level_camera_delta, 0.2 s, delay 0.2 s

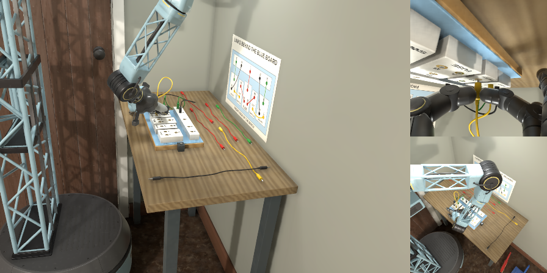R -158 549 1311, 30 61 74, -93 3 36, 3, tips 0 -15 159, 30 98 175, 0 11 161, -30 101 174. Camera 616, 4 44 90, 100 -8 0

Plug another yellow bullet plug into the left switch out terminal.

R500500500500500500510t500495500i500517489m500506500r500510493
